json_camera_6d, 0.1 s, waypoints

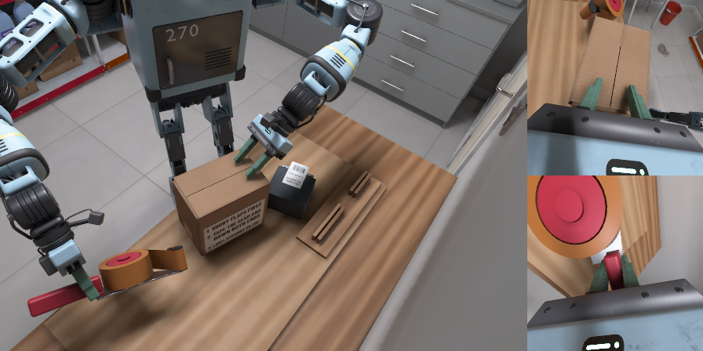R -357 241 771, 40 87 28, 53 3 -85, 22. L -47 -26 934, -65 72 24, -56 -67 48, 45. Base. Camera 938, 8 -62 -78
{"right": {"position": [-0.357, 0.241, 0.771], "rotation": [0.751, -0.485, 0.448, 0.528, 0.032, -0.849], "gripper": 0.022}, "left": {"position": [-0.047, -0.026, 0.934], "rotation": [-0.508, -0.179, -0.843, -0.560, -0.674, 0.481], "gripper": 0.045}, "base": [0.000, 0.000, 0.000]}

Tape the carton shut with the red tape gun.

{"right": {"position": [-0.332, 0.182, 0.742], "rotation": [0.471, -0.333, 0.817, 0.741, -0.353, -0.571], "gripper": 0.000}, "left": {"position": [-0.047, -0.019, 0.945], "rotation": [-0.525, -0.161, -0.836, -0.565, -0.669, 0.484], "gripper": 0.045}, "base": [0.000, 0.000, 0.000]}
